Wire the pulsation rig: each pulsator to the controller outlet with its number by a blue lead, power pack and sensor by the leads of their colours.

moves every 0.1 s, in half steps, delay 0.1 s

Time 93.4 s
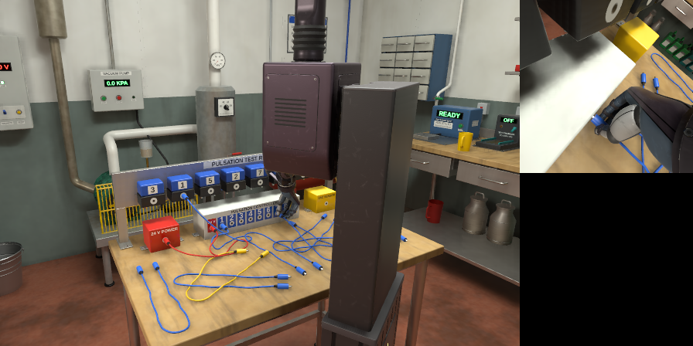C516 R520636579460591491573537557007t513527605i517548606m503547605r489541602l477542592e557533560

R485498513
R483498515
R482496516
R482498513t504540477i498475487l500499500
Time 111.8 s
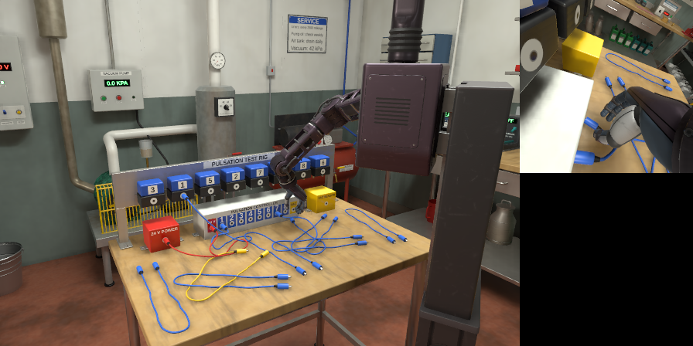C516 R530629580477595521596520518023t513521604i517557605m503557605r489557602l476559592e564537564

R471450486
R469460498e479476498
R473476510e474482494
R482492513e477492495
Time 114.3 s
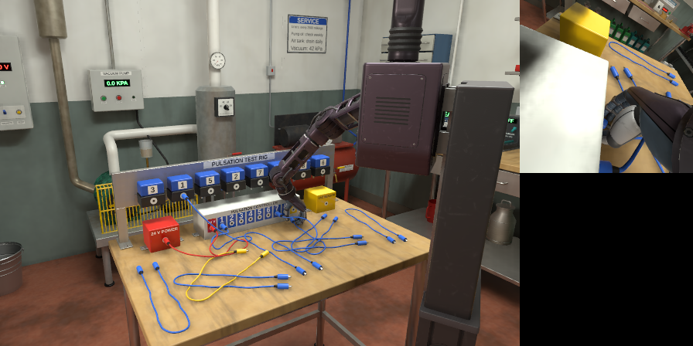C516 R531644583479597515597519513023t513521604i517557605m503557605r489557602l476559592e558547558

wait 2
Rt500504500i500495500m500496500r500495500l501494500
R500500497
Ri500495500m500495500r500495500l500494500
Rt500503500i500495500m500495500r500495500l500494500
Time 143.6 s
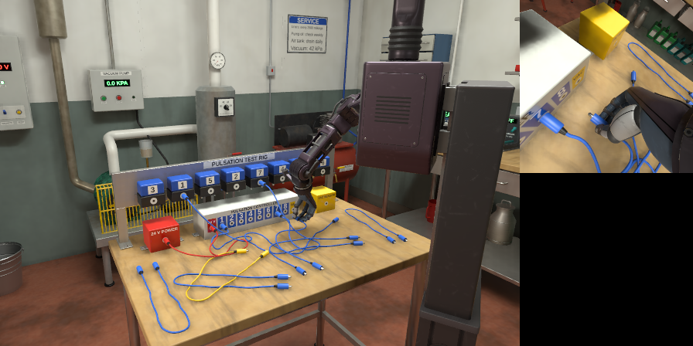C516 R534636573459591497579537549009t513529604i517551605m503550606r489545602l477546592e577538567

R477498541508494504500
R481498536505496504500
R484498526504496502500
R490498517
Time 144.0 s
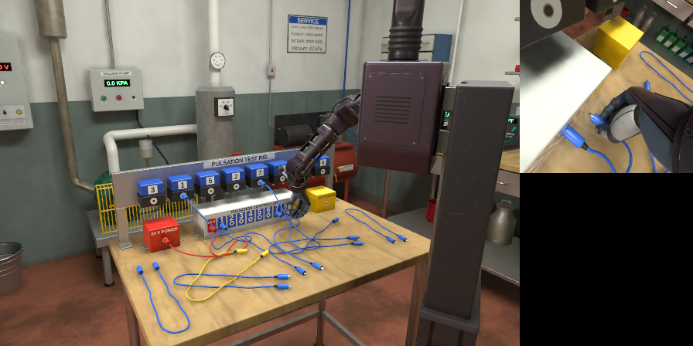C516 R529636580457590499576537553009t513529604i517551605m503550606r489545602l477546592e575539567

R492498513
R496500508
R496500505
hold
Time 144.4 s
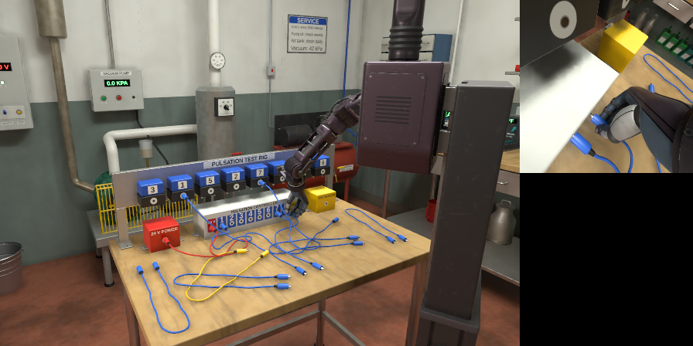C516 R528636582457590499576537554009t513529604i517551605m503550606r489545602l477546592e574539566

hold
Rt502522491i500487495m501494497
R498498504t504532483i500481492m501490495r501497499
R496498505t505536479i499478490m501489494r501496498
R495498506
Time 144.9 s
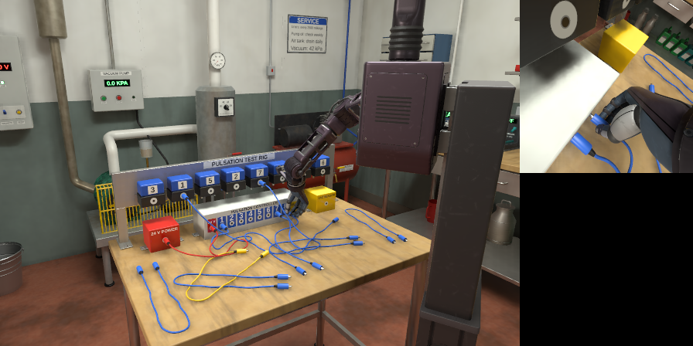C516 R529636583457590499576537554008t513530604i522549605m504550605r490545602l477546592e574539566

R490498507t505536479i494480491m500488495
R487498509
R486498512501500502500t506537478i496479490l500499500
R486498515
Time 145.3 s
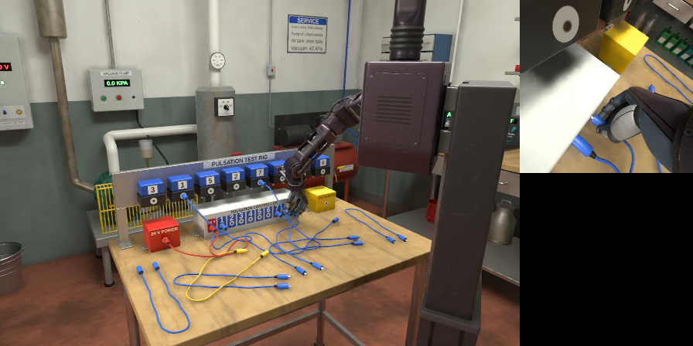C516 R528636583457590499576537554007t511530604i519550605m502550606r490545602l477545592e574539566

R484498516
R486498512
R486498512
R488500514
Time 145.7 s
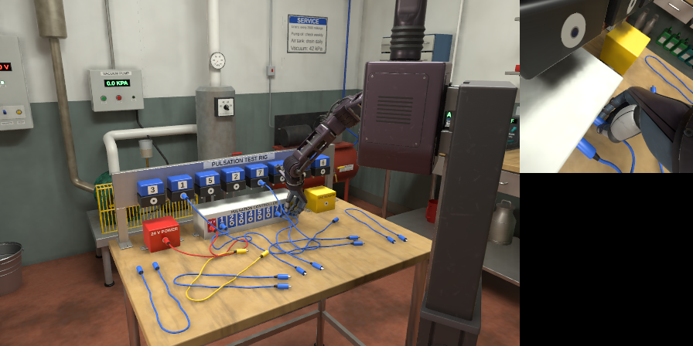C516 R527635584457590499576537554007t511530604i519549605m502550606r490545602l477545592e573539566

R489500515
R490502514
R493502507i497478490m502487494r500497499l500499500
R497502500
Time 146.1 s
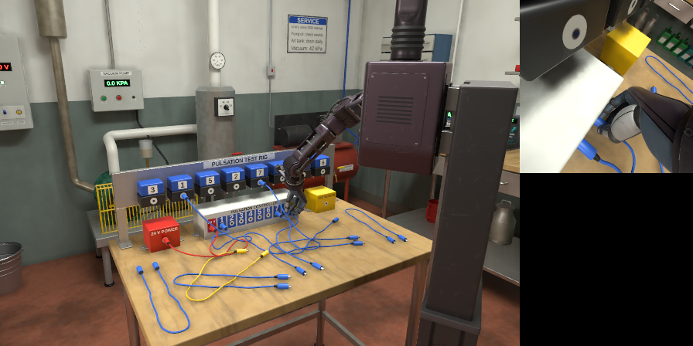C516 R527635585457590499576537554007t510530604i519549605m502550606r490545601l477545592e573539566

R501502492
R502502486
R504500488
hold
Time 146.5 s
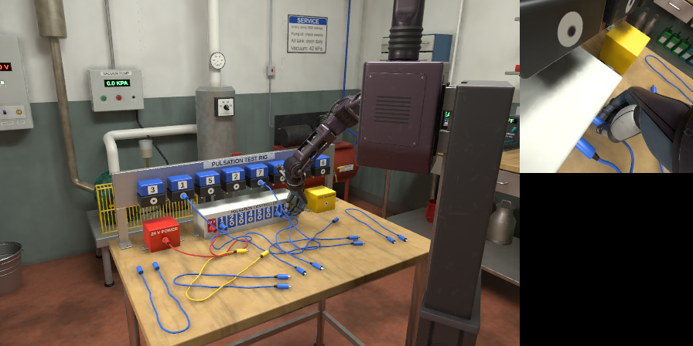C516 R528636584456590499576537554007t512531604i519550606m503550606r489545601l477544592e574539567

R503500490
hold
hold
R500498497500500500500
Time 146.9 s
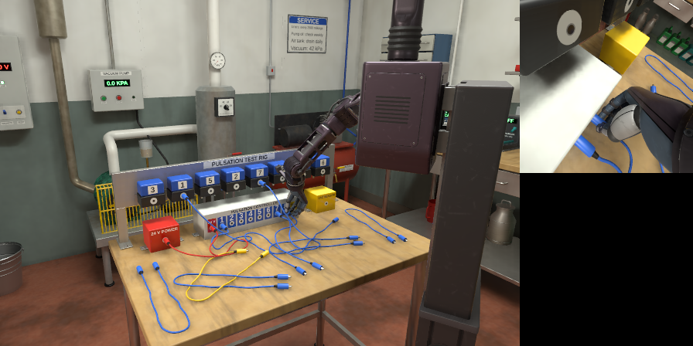C516 R528635584456590500576537554006t513531604i519550606m503550606r489544601l477544592e574539566

hold
hold
Rt505537478i497476488m501486493r501497499l500499500
R500498497
hold
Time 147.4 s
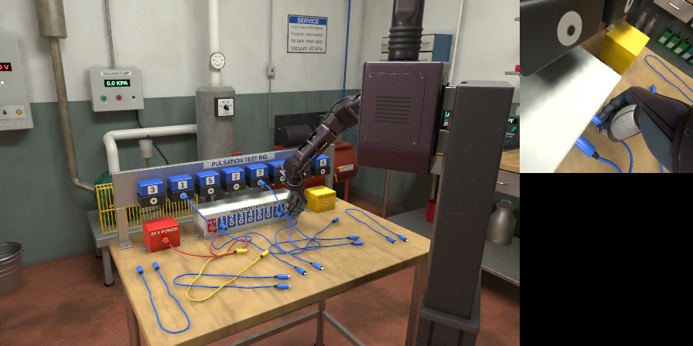C516 R528635584456590500576537554006t513531604i519550606m502550606r490544601l477543592e574539566

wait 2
Rt505537479
Rt504530484i498481491m502490495r500500499l499503500
Rt501510496i499495497m501499498r499508501l498510501
Rt500492500i501507499m501508499r499513501l499516500
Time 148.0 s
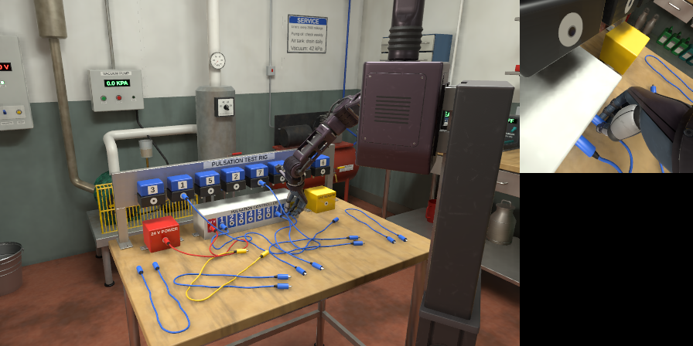C516 R527635584456590500575537554007t512531604i514550605m502550606r490546601l476546592e574539566

Rt500488500i503510500m500510499r500510501
Rt500486500i501509500m501510500r500509500
Rt500492500i500505500m501504500l501505499
Rt500498500i500501500
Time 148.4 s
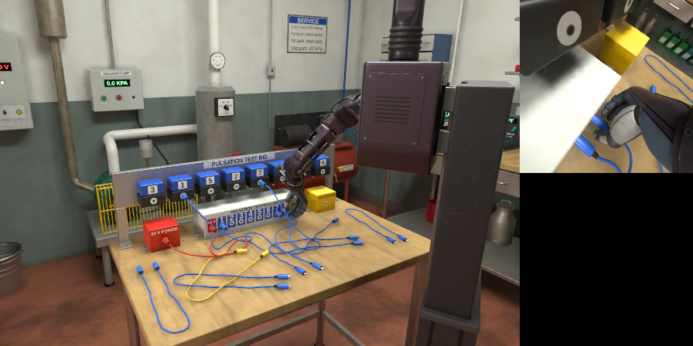C516 R528635584456590500576537554030t513518604i518560605m503561605r489559602l476560592e574539566

Rl501502500
R502498496i500499500
R506496491
R512488486
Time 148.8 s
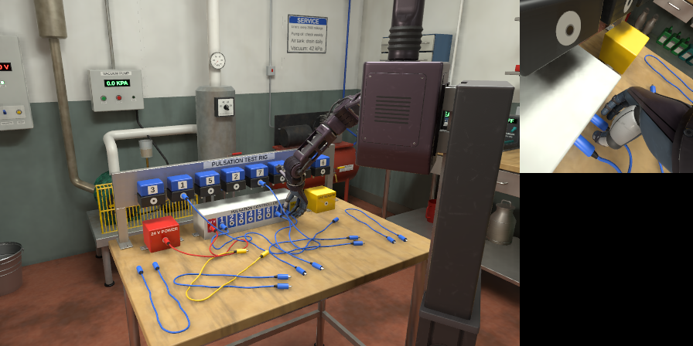C516 R528635583456590500576537554028t513519604i518560605m503560605r489560602l477562592e575539567

R517480483499500498500
R527472476499504498500
R537468469500508497500
R545470470503520493500
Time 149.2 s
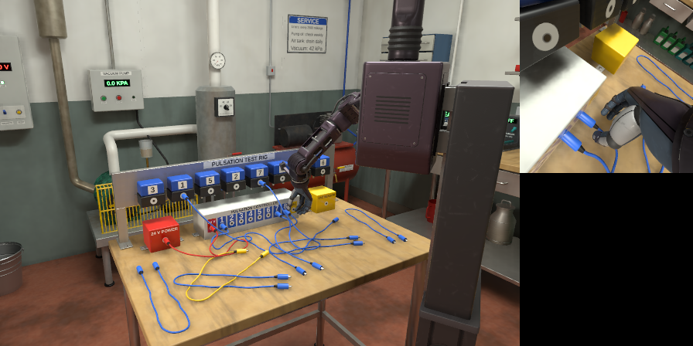C516 R534630579457590501578536552028t513519604i518560605m503560605r489560602l477562592e581535568

R551476476504532488500
R555482491503546483500
R557486504501556480500
R558492513498562477500
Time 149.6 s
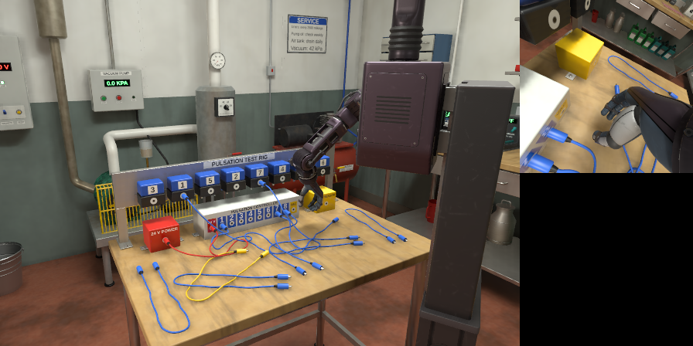C516 R547626577473595515595524520028t513519604i518560605m503560605r489560602l477562592e584534569

R560498516495564476500e486496500
R559504517494564477500e483496500
R557506518492566479500e489504498
R557512518489564478500e487514495
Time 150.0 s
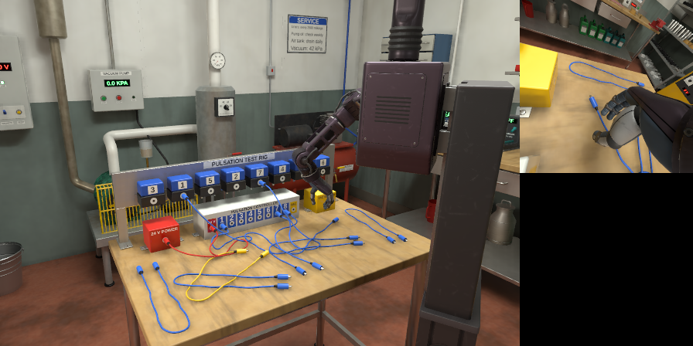C516 R559626581494598518597510478028t513519604i518560605m503560605r489560602l477562592e582534569

R556518519487560482500e485522493
R549524517488554486500
R541526513490544490500
R527528508493530493500
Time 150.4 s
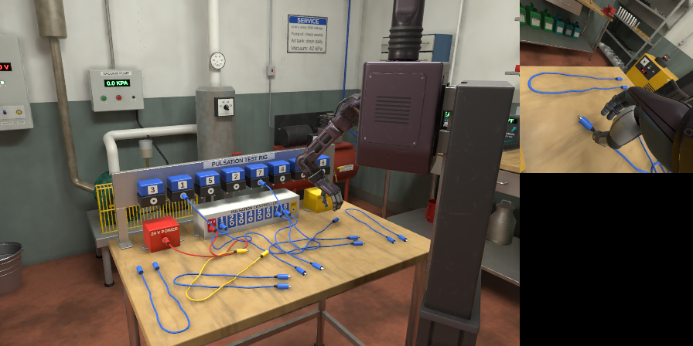C516 R570631585510599508581496442028t513519604i518560605m503560605r489560602l477562592e580540567

R515528504495518496500
R506520501
R502510499
hold
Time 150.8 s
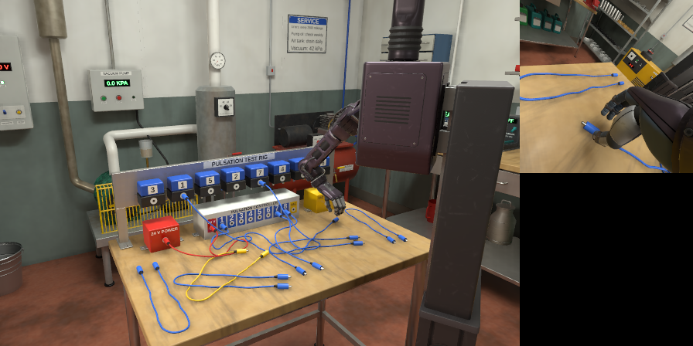C516 R572636586512599505576494436028t513519604i518560605m503560605r489560602l477562592e577546565

R500500497
hold
hold
R502502499
R500510497
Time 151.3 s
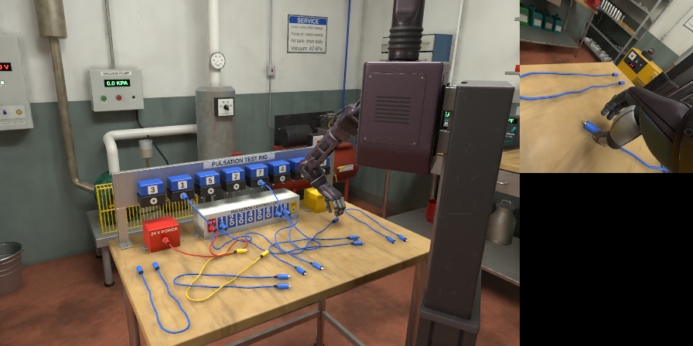C516 R572636586512599505577494436028t513519604i518560605m503560605r489560602l477562592e577546564

R501522494498498501500
R501530494
R500530497
R500526497
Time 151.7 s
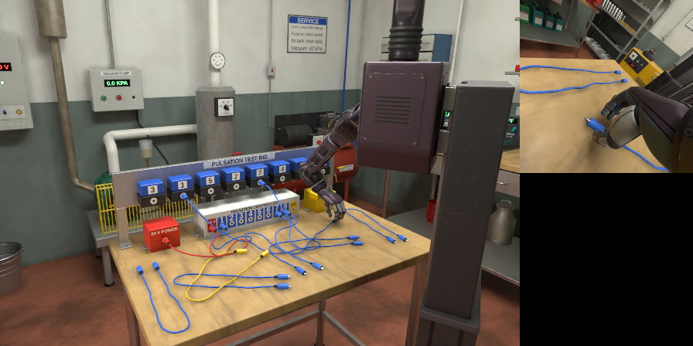C516 R572642585512599504577493437028t513519604i518560605m503560605r489560602l477562592e574552561

R500518497
R500510497
hold
hold
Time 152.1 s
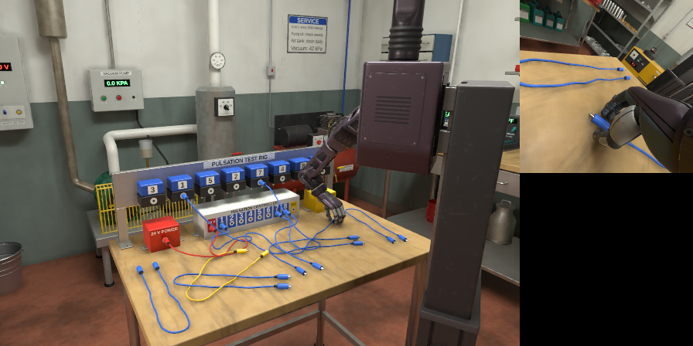C516 R572645585512599505577494437027t513520604i518560605m503560605r489560602l477562592e572555559

Rt500503500i500495500m500496500r500495500l500495500
hold
Ri500495500m500496500r500495500l500495500
Rt500503500i500495500m500496500r500495500l500495500
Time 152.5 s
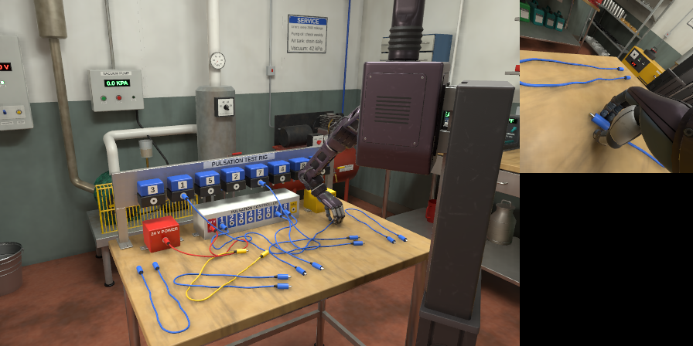C516 R572645585512599505577494437022t513521604i518555605m503556605r489555602l477557592e572555559

Ri500495500m500496500r500495500l500495500
Rt500503500i500495500m500496500r500495500l500495500
Rt500499500i500495500m500496500r500495500l500495500
Ri500495500m500496500r500495500l500495500
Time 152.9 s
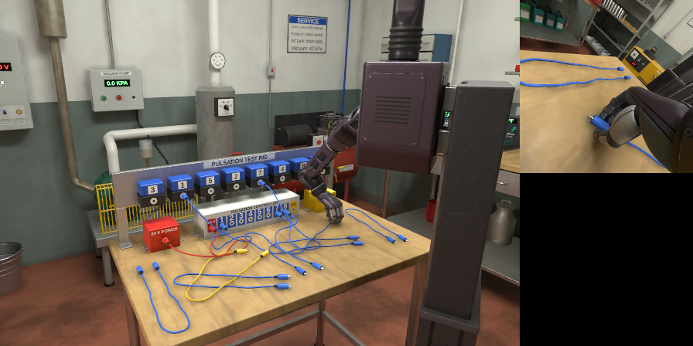C516 R572645585511599505577494437016t513521604i518548606m503551605r489548602l477550592e572555559

Ri500494500m500495500r500495500l500495500
Ri500494499m500495500r500495500l500495500
Rm500495500
Ri500499499m500495500
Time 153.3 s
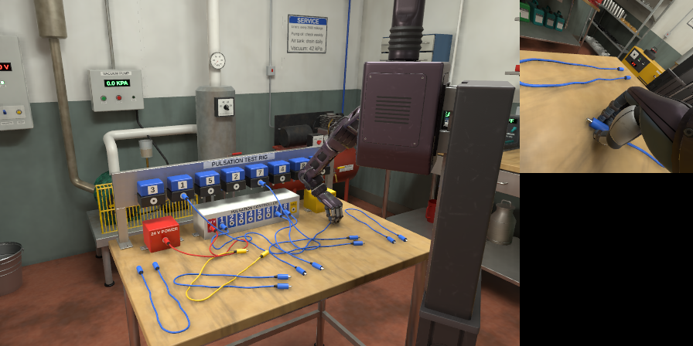C516 R572645585512599505577494437012t513520604i518544605m503546605r489543602l477545592e573555559

Rt500504500i500498500m501500500r500496500l500496500
Rt501512498i499495498m500500499
Rt501518495i499491496m500499498
Rt502521494i499488495m500495498r501496498l500498500
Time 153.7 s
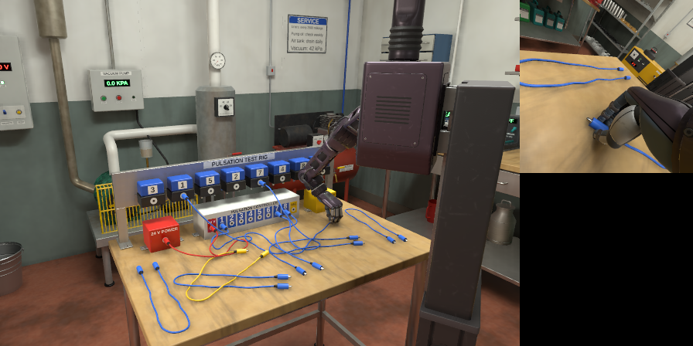C516 R572645585512599505577494437010t513522604i517543605m503545605r489541603l477541592e573555559

hold
R502500496t501519495
Rm500495498r501497499
Rt501520494i497488495
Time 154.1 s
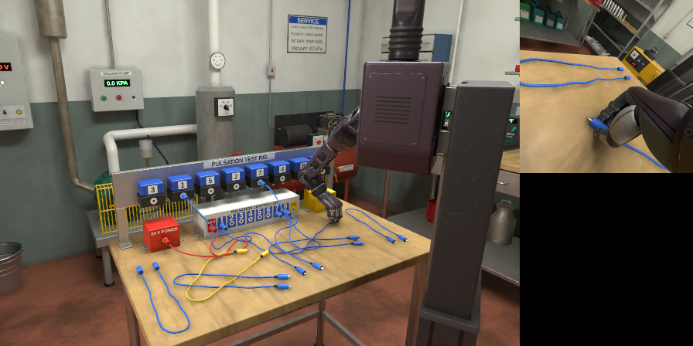C516 R572645585512599505577494437009t513522604i520543606m503544605r489540602l477540592e573555559

hold
hold
hold
hold
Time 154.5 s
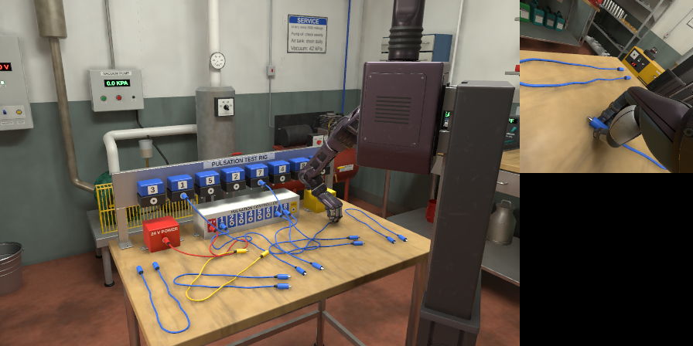C516 R572645585512599505577494437009t513522604i518543606m503544605r490540603l477540592e573555559

hold
R502498496
R501494494
R501484492500498500500
R503470490502492503500t501521494i499487495m501494498
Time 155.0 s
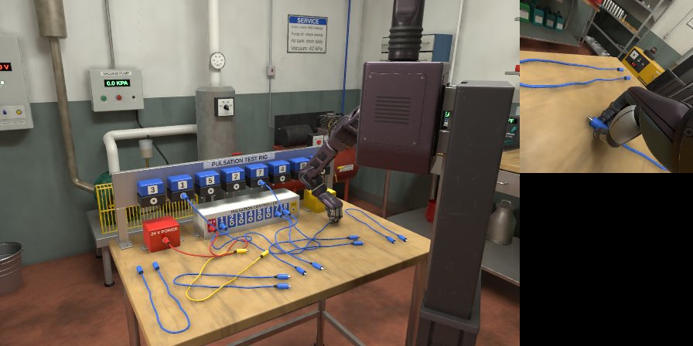C516 R572644585512599505577494437009t514522604i518543606m503544605r490539602l477540592e574552561

R502458489507484510500
R497450490512474516500
R493444493516460526500t501523493i497486494m501493497
R486444498516450533500
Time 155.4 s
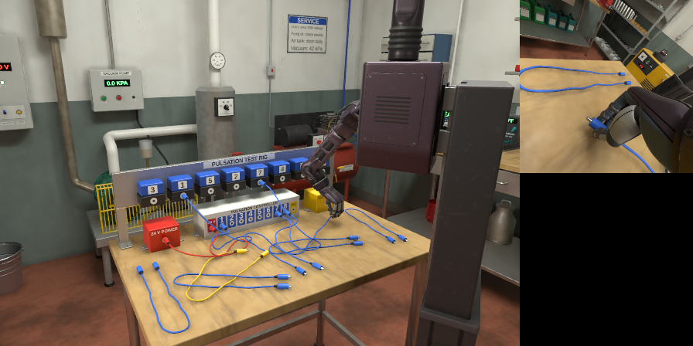C516 R572635584502599512586505449009t514521605i519542606m503543605r490539602l477540592e586537568

R480444499513444535500
R478444501509442533500
R475440506505438528500
R473438510502436520500
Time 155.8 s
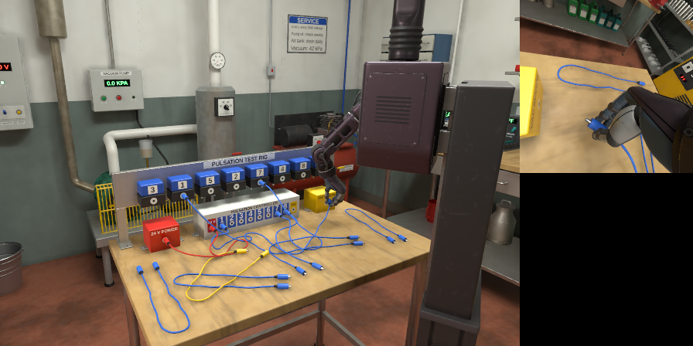C516 R567623585472595515595530488009t513520605i521540605m504542605r490540603l477540592e602526570

R472438512500434510500
R470442514500436503500t501520495i495492496m499495498
R469450519500446500500t501522494i495491496m499494498
R472464522500460500500t501523493i496489495
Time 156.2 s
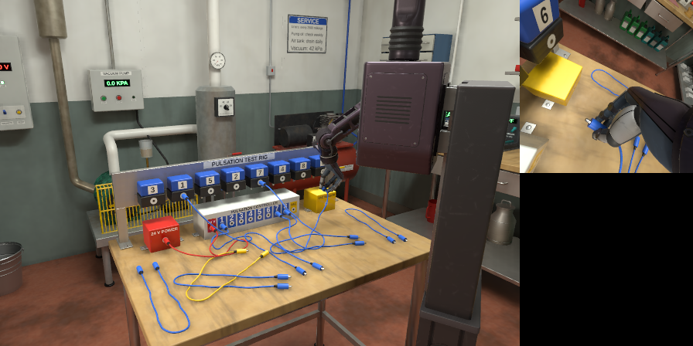C516 R560609588462592497586537535009t514521605i518543606m503543606r490538602l477540592e609522568

R476478525500476500500t501524493i498486494m501493497
R482490523500488500500
R489498515
R495500506501500502500
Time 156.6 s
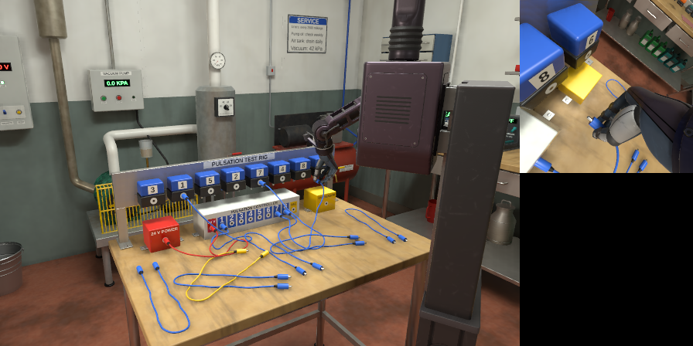C516 R556607593462592492581537546008t514521605i518542606m503543606r490538602l477540592e608521569

hold
hold
hold
R498500504499500498500
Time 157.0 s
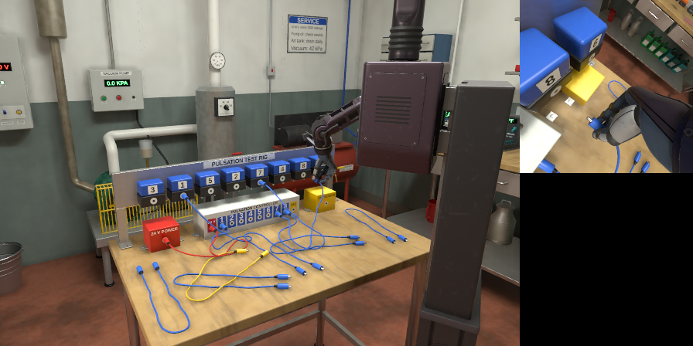C516 R556607593462592493581537545008t514521605i518542606m503542606r490538602l477540592e608521569

R494500512496498498500
R487500526496496498500
R482500540493494497500
R479500547492494496500
